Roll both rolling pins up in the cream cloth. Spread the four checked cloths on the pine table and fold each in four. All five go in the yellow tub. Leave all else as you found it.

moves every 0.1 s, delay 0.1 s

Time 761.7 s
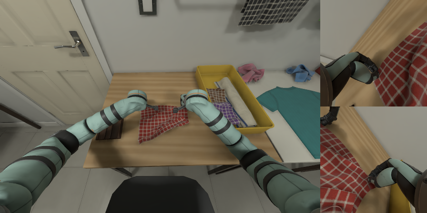C553 R530629342505600504494497600000t515538603i518547605m504542603e580611270 L477637347498600499503499400000t514462600i517452602m504446603e416601283 E500546

L500499497t501494498
L500500497m500502500
L500501497t501496499m500502501
L500501497t501495498
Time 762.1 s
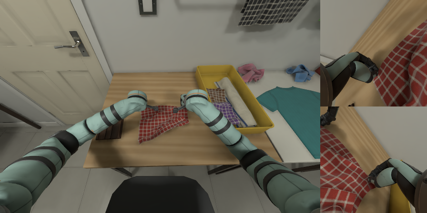C553 R530628342505600504494497600000t515538603i518547605m504542603e580611270 L477637347498600499503499400000t514460600i518453603m504450603e416601283 E500546

L500501497t501496499i499506499
L500501496t501491496i499509497m500503499
L500502496t501492497i499509497
Lt502488494i499512495m500504498
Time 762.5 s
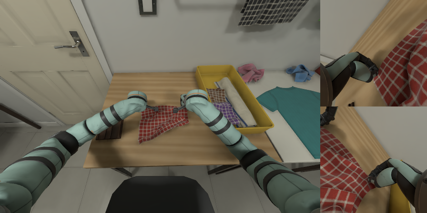C553 R530629342505600504494497600000t515538603i518547605m504542603e580611270 L477637346498600499503499400000t513459600i518453604m504452603e415601283 E500546

L499502497t502487494i499513495m500504499
L499502496t503486493i499515494m500504499
L499502496t504483490i499518492m500505498
Lt504482489i500519491m500506497
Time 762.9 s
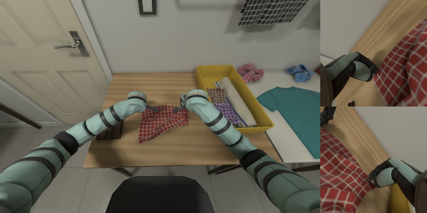C553 R529629342505600504494497600000t515538603i518547605m504542603e580611270 L477637345498600499503499400000t512457600i516453604m503454603e415602283 E500546

hold
Lt501509505i500499502m500499503
Lt501508505i500500502m501500503
L500502498t501506504i500501501m501501502
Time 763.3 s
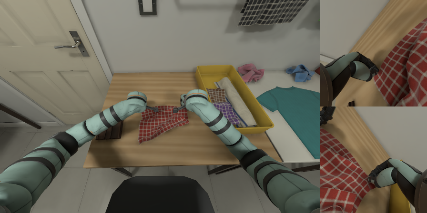C553 R530629342505600504494497600000t515538603i518547605m504542603e580611270 L477637345498600499503499400000t511459601i517455604m503455604e415602283 E500546

Lt501500502i500504500m500504500
Lt501497501i500505500m500505500
Lt501496500m500505500
L500503498i500506499m500506500
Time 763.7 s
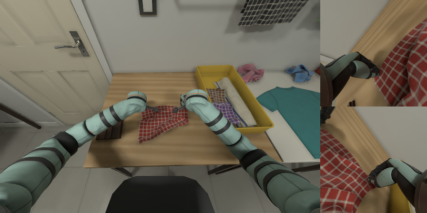C553 R530629343505600504494497600000t515538603i518547605m504542603e580611270 L477636345498600499503499400000t512463605i518456606m503457606e415602283 E500546

L500502499t502488496i499509497m500505498
L500501499t504475489i498518492m501509495
L499500498t507463479i497524486m502512492
L499498498t507464479i497524486m501512492
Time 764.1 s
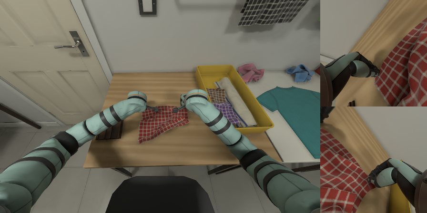C553 R530629342505600504494497600000t515538603i518547605m504542603e580611270 L477636345498600498502499400000t511460604i518459605m504460605e415601283 E500546

L500496499
L500493499
L500491499m501512493
L500491499i497521487
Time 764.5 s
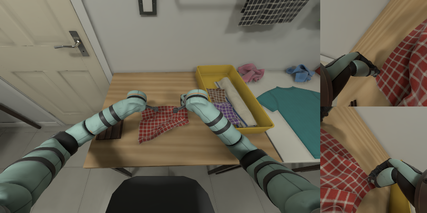C553 R530628342505600504494497600000t515538603i518547605m504542603e580611270 L477635345498600498503498400000t511458604i518461604m504460605e415601283 E500546

L500490499
L500489499
L500489499i497521488
L500492499
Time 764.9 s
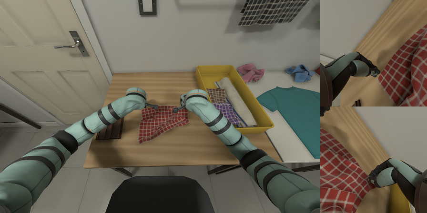C553 R530628342505600504494497600000t515538603i518547605m504542603e580611270 L477631345498600498503499400000t511458604i518461604m503460605e415601283 E500546

Lt501502501i500498501m500499501
L500498499t501505500i501497501m499498500
L500498499t500505500m499498501
Li501500500
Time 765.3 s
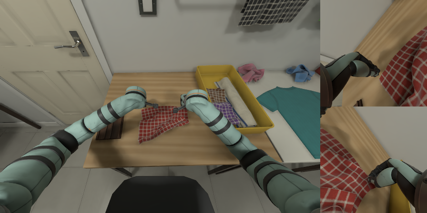C553 R530628342505600504494497600000t515538603i518547605m504542603e580611270 L477630345498600498503498400000t511460604i519457606m503458606e415600284 E500546

Lt500502499
Lt500500499i500501499
Lt500499499m500500499
Lt500498499i500502499
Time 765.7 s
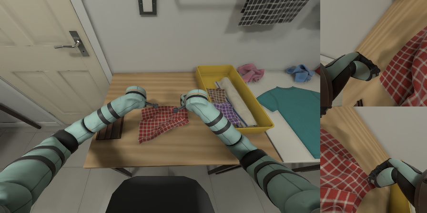C553 R530628342505600504494497600000t515538603i518547605m504542603e580611270 L477629345498600498503498400000t511462603i519458605m502458606e415600284 E500546

L500499498500499500500t500501500i500500501m500499500
L501499498500497500500t500503500i501498501m500497500
L502499497501495500500t500511501i500492501m499491501
L502499496501494500500i501492501m500495501
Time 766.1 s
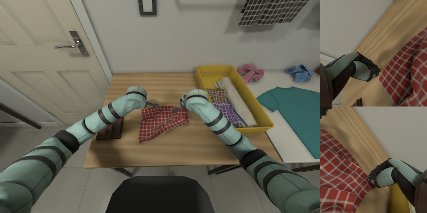C553 R530628342505600504494497600000t515538603i518547605m504542603e580611270 L477630344498600498506499400000t511462603i520457606m502457605e416601284 E500546

L502500496501494500500t500509501i499493500m500493500
L502501496502494501500t500503501i499497500m501498500
L502501497502494501500t501506501i499494500m501493500
L502502497501494501500t501501501i499498500m501498500
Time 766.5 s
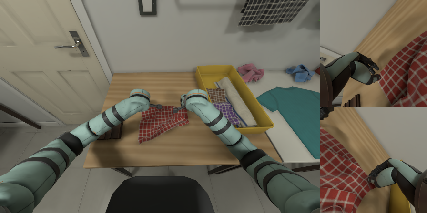C553 R530629342505600504494497600000t515538603i518547605m504542603e580611270 L478630343498600500515501401010t511472604i519450606m503450606e419603283 E500546

L501503498501495501500t501506500i499494500m500493500
L500504498501497501500t500510500i499490500m500490500
L500506498t501514500i499486499m500486499
L500507499500499500500e498498501
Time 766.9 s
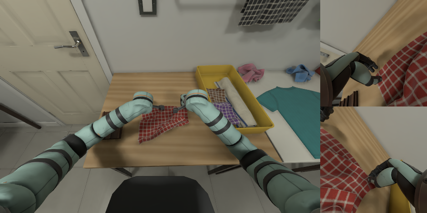C553 R530629342505600504494497600000t515538603i518547605m504542603e580611270 L478633343496600502521502402026t512480604i518441606m503441606e422605282 E500546

L500506499
L499504499
hold
Lt500501500
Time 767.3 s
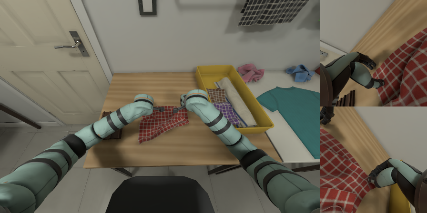C553 R530629342505600504494497600000t515538603i518547605m504542603e580611270 L478636343496600501522502402043t513488605i518433605m503433605e421605282 E500546

L500499499
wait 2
L500500499
L500501499
L500502499
L500503499
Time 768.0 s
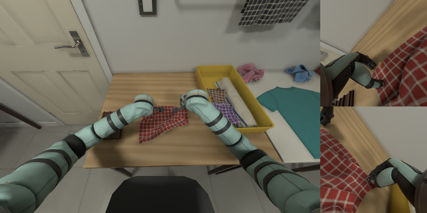C553 R530629342505600504494497600000t515538603i518547605m504542603e580611270 L478636343496600501522502402044t513489605i518433605m503433605e421605281 E500546

L500504499
hold
L499503499
L499502499
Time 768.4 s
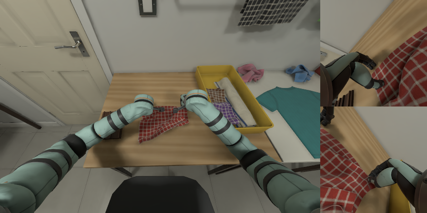C553 R529629343505600504494497600000t515538603i518547605m504542603e580611270 L478636343496600501522502402043t512489604i518433605m503433605e421605282 E500546

hold
hold
Lt501498500i500501500
L500502498t501494500i500504500m500502500
Lt501488499i500507500m500504500
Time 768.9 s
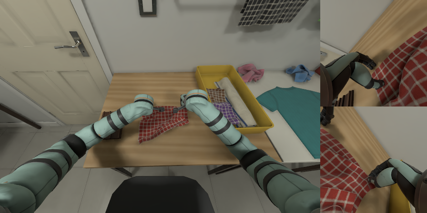C553 R530629343505600504494497600000t515538603i518547605m504542603e580611270 L478636343496600501522502402043t512489604i518433605m503433605e421605282 E500546

L500502497t502480497i500512498m500507499
Lt502480496i500511498m500507499
L499501498t500503501i500498501m500501501
L499501498t500510502i500495501m500500501
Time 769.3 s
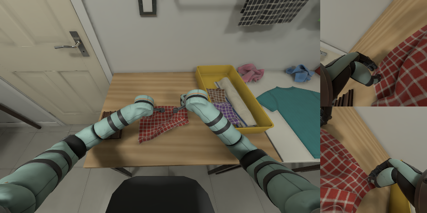C553 R530629343505600504494497600000t515538603i518547605m504542603e580611270 L478637342496600501522502402017t513471602i518445604m503440604e421605281 E500546

L500501497t499512503i500493502
L500503497i500497501m500501500
L500503497t500509502
L500503497t500505501
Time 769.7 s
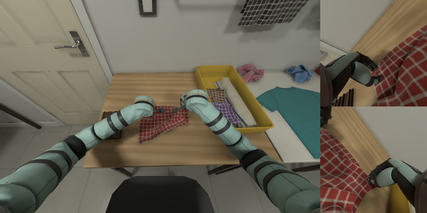C553 R530629343505600504494497600000t515538603i518547605m504542603e580611270 L479637342496600502522502402025t513477603i518439605m503439605e421606281 E500546

L500503496t500497500i500504499m500502499
Lt501489498i500510498m500504499
L500502496t502481494i499517496m500507498
Lt503473488i499520493m501510497
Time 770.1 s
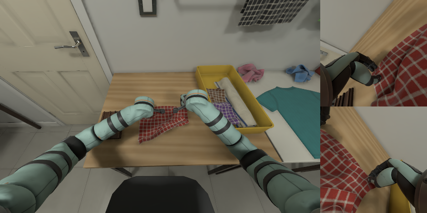C553 R530629343505600504494497600000t515538603i518547605m504542603e580611270 L479637341496600501522502402016t513472603i518444604m503442604e421606281 E500546

L500501498t502480491i499514495m501509497
L500501497t501488495m500506499
L500502497t501491496i500509497
L500502497t501491496i500510497
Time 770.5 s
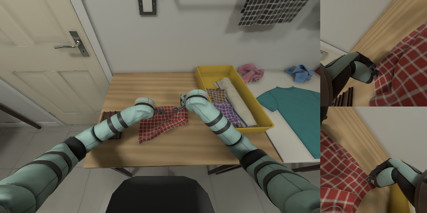C553 R530629342505600504494497600000t515538603i518547605m504542603e580611270 L479637340496600502522503402000t514461600i517450603m504450603e421606280 E500546

L500502496t501492497
Lt501491496m500503499
L500503497i500511497
L500503496t502486493i500515494m500506498
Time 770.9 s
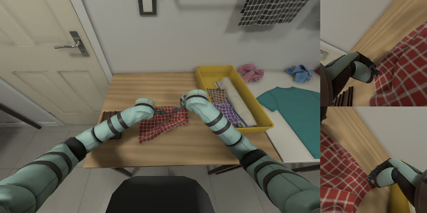C553 R530629342505600504494497600000t515538603i518547605m504542603e580611270 L479637340496600502522503402000t514461600i517450604m503451603e421607280 E500546

L500503496t502485492i500516494
L500503496t502481490i500518492m501507498
Lt503480489i500519492
L500503496i500520492m501507497
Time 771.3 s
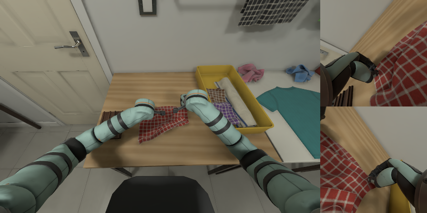C553 R530629342505600504494497600000t515538603i518547605m504542603e580611270 L479637339496600502522503402000t514460600i516450604m503452603e421607279 E500546

Lt502480488
L501503497t502479488m500508496
Li496519491m500509496
L501502498
Li496520491
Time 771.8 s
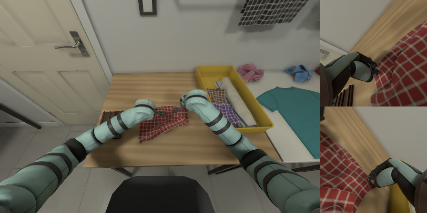C553 R530629343505600504494497600000t515538603i518547605m504542603e580611270 L479637338496600502522503402000t515460601i520451604m504452604e421608279 E500546

Lt502478487
Lm500510495
Li497521490
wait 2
L499502499
L498501499
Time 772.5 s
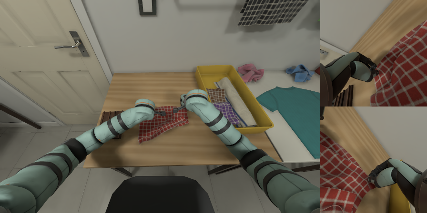C553 R529629343505600504494497600000t515538603i518547605m504542603e580611270 L480637338496600502522503402000t514460601i518451605m503453604e421608279 E500546

L498499498
L499498498
L500496499
L500492499m501508496
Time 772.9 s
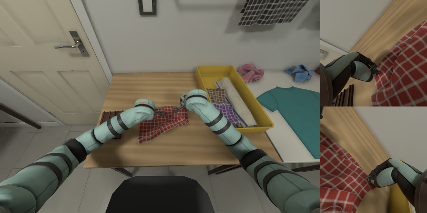C553 R530629342505600504494497600000t515538603i518547605m504542603e580611270 L479636338496600501522502402000t514460601i518452605m503454603e422608278 E500546

L500490499t503478487
L500490499
L500489499i498521489
L500488499
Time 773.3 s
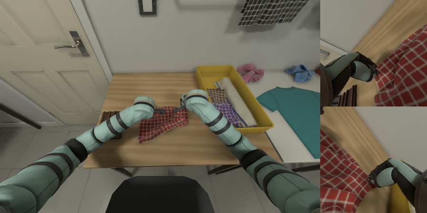C553 R530629342505600504494497600000t515538603i518547605m504542603e580611270 L479633338496600501522502402000t514460601i518451605m503455603e422608279 E500546

L500490499t504478487i498522489
L499494499t504478487
hold
hold
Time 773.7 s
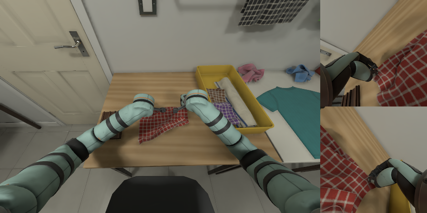C553 R530629342505600504494497600000t515538603i518547605m504542603e580611270 L479629338496600501522502402000t513458601i518451605m503454604e423608279 E500546

Lm501509496
Li498522489
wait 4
R500496499 L500496500500501500500
R500494499501500501500 L500494501
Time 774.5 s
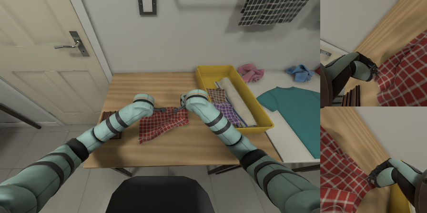C553 R530628342505600504494497600000t515538603i518547605m504542603e580611270 L479629338496600501522502402000t512458601i518451605m503454604e423608279 E500546

R500491499 L500491501501502499500
R500489500500500502500 L499489502501503499500
R500488500500500502500 L499487503500503499500e496493507
R500487500501500501500 L500486503500503499500e496492507
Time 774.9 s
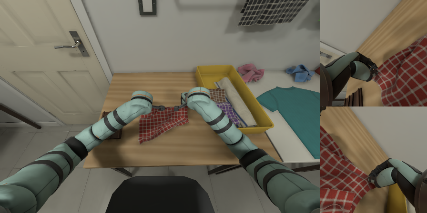C553 R530625343503600504494496600000t515538603i518547605m504542603e580611270 L479626339497600502518503402000t512458601i518452605m503454604e422607280 E500546

R500486501501500502500 L500486503501503499500
R501486501 L499485504501503499500
R501485501500500502500 L499484504501503498500
R500483501501500502500 L500483505502503498500
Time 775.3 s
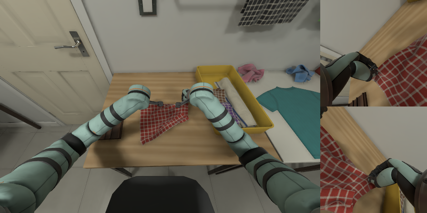C553 R530620343501600505494495600000t515538603i518547605m504542603e580610272 L479621341499600503514503401000t512459601i518452605m503454604e421604283 E500546

R500482502501500502500 L500482505502503499500i498522489
R500482504501500502500 L499481506501503498500
R500481505501499502500 L500480506502504498500t505477486
R500479506501499503500 L499479507502504498500
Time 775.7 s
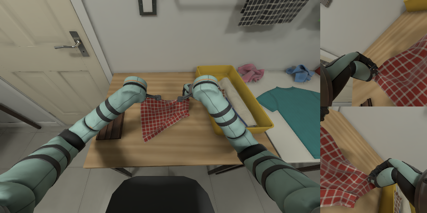C553 R530612345497600506494493600000t515538603i518547605m504542603e579608274 L479612344502600505509505400000t512459601i519452605m503454604e420601285 E500546

R500478506501500503500e501491511 L499478508502503498500
R500478506502500502500 L500477508503503498500i498522489m501510495
R501479507502499502500 L500478508503504498500
R501478508 L499478508502503497500
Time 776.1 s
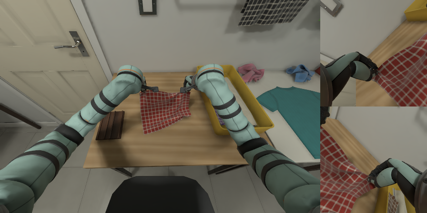C553 R530603348493599509493491599000t515538603i518547605m504542603e579604279 L479603348506599509503509400000t511459601i518453605m503454604e420597288 E500546

R501478507501500502500 L499478508502503497500e497487509
R500479507502500503500 L499478509502503498500e497486509
R500479508502499503500 L499479510502502498500
R500479508502499502500 L500479509503502498500
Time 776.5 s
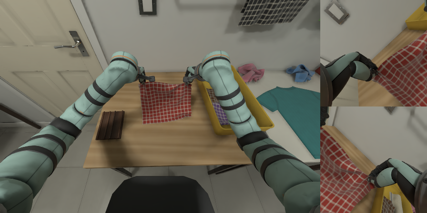C553 R530594352489599510493489599000t515538603i518547605m504542603e578600284 L479594353510599511499511401000t511459601i517453605m503454604e419591292 E500546

R501480509502500502500 L500479509503502498500
R501479510502500502500 L499479510502502498500t506476485
R500479510502499502500 L499479511502502498500
R500479511503499502500 L499479511503502498500
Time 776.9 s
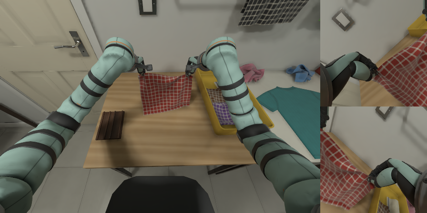C553 R530585357486598513493486599000t515538603i518547605m504542603e577595288 L479585358513598514496514401000t511459601i517453605m503454604e419586295 E500546

R500479511503499502500 L499479511503502498500
R500479511503499502500 L500479512502502498500i499522488
R500479512503499502500 L500478512502502498500
R501480512502499503500 L500480512503501498500
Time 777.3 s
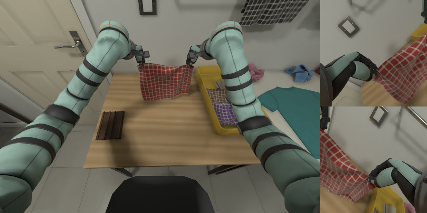C553 R531577363483597516491482598000t515538603i518547605m504542603e576589292 L479576364517597516494518402000t511459601i518453605m503454604e420581298 E500546

R501484510502499502500 L500484510503501498500
R500488507502500501500 L500487506
R500492502 L499492502
hold
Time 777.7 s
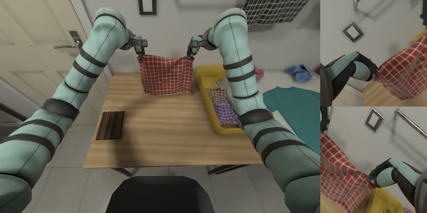C554 R531571367481596518491480598000t515538603i518547605m504542603e575585295 L479570368519596519493521402000t511459601i518453605m503454604e421577300 E500546

hold
hold
hold
hold
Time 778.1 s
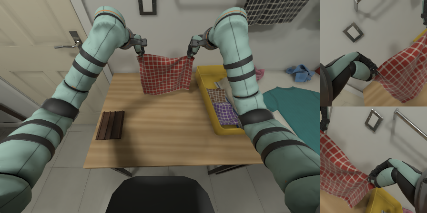C553 R531571367481596519491479597000t515538603i518547605m504542603e575584295 L479570368519596519493521402000t511459601i518453605m503454604e421576300 E500546

hold
hold
R500498499
hold
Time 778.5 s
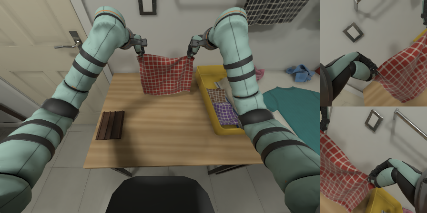C553 R531571367481596519491480597000t515538603i518547605m504542603e575584295 L479570368519596519493521402000t511459601i518453605m503454604e421576300 E500546

hold
hold
hold
hold
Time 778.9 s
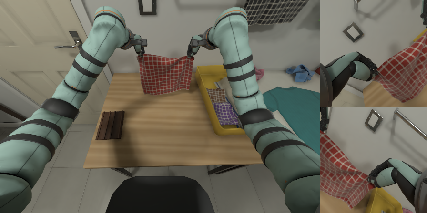C553 R531571368481596519491480597000t515538603i518547605m504542603e575584295 L479570368519596519493521402000t511459601i518453605m503454604e421576300 E500546

hold
hold
hold
hold
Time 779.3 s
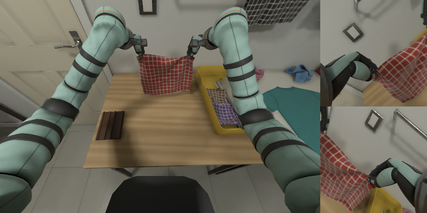C553 R531571368481596519491479597000t515538603i518547605m504542603e575584295 L479570368519596519493521402000t511459601i518453605m503454604e421576300 E500546

hold
hold
hold
hold
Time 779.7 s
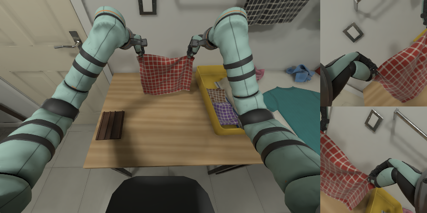C553 R531571368481596519491479597000t515538603i518547605m504542603e575584295 L479570368519596519493521402000t511459601i518453605m503454604e421576300 E500546

hold
hold
R500502498 L500502498
R500506498500501500500 L500506498
R500509497500502500500 L499510497
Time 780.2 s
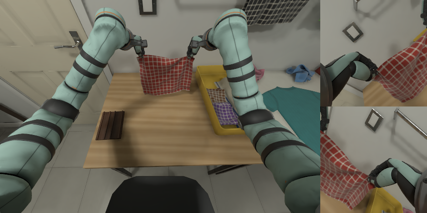C553 R531572367481596519492480598000t515538603i518547605m504542603e575585295 L479571368519596519493521402000t511459601i518453605m503454604e421577300 E500546

R500511496500502500500 L498512496
R500512494 L499511494
R500511492500501500500 L499510492
R500510489 L499510490
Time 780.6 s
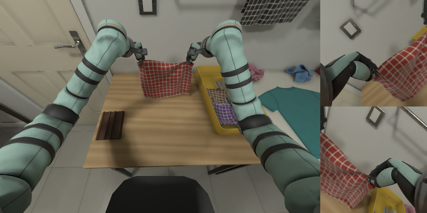C553 R531577366481596519494480598000t515538603i518547605m504542603e576589293 L479577366519596519493521402000t511459601i518453605m503454604e419581298 E500546

R500509486 L500510487
R501508484 L500508484
R501506484 L499507483
R500505483500500499500 L499505482
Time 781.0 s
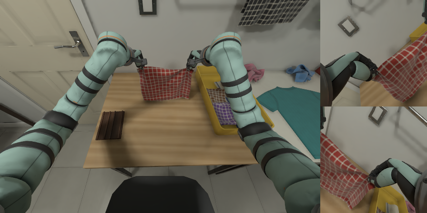C553 R531582360481596519494479598000t515538603i518547605m504542603e578594289 L478581361519596519493521403000t511459601i518453605m503454604e417585295 E500546

R500505481 L499505482500500501500
R500505481500500499500 L500506482
R500507482 L500507481500500502500
R500510482500500499500 L500509482
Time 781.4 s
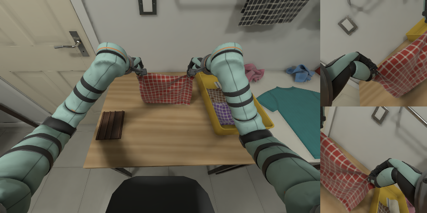C553 R531585352483596520494479598000t515538603i518547605m504542603e579598285 L478585353518596520493521403000t511459601i518453605m503454604e415589292 E500546

R500512482500500498500 L500512482
R500514483 L500514482499500501500
R500515483500500499500 L500515483500500502500
R500516482500499498500 L501516483
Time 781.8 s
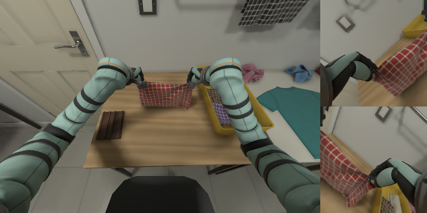C553 R531591345484597520494479598000t515538603i518547605m504542603e581603279 L478591346516597519492521403000t511459601i518453605m503454604e413594288 E500546

R500516483 L500516483500500501500
R499516484500500499500 L500515483499500502500
R499515484500500499500 L501515484
R500515484500500498500 L500515484500500501500
